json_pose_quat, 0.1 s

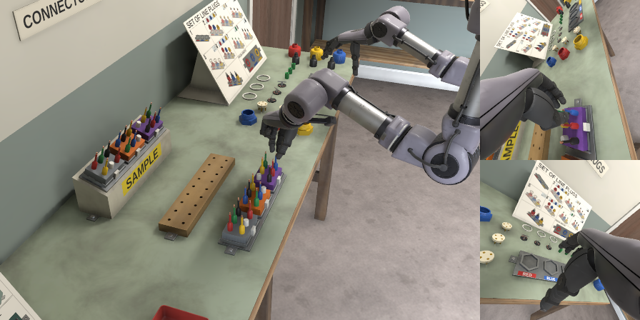R 514 -233 142, 23 0 -97, 97 -10 23, 96, tips 15 -12 123, 26 105 124, 5 106 125, -16 106 122, -40 102 103. L 453 250 88, 15 15 -98, -71 71 0, 14, tips 15 -32 124, 22 -61 125, 5 -62 125, -11 -41 61, -27 -38 56. Base. Camera -78 1185 786, 47 -68 -56, -82 -57 0
{"right": {"position": [0.514, -0.233, 0.142], "rotation": [0.077, 0.735, 0.668, 0.086], "gripper": 0.096, "thumb": [0.015, -0.012, 0.123], "index": [0.026, 0.105, 0.124], "middle": [0.005, 0.106, 0.125], "ring": [-0.016, 0.106, 0.122], "little": [-0.040, 0.102, 0.103]}, "left": {"position": [0.453, 0.250, 0.088], "rotation": [0.099, -0.380, 0.919, 0.040], "gripper": 0.014, "thumb": [0.015, -0.032, 0.124], "index": [0.022, -0.061, 0.125], "middle": [0.005, -0.062, 0.125], "ring": [-0.011, -0.041, 0.061], "little": [-0.027, -0.038, 0.056]}, "base": [0.000, 0.000, 0.000]}

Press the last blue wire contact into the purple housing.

{"left": {"position": [0.453, 0.250, 0.122], "rotation": [0.098, -0.380, 0.919, 0.040], "gripper": 0.015, "index": [0.022, -0.062, 0.125], "ring": [-0.012, -0.040, 0.065], "little": [-0.027, -0.037, 0.059]}}
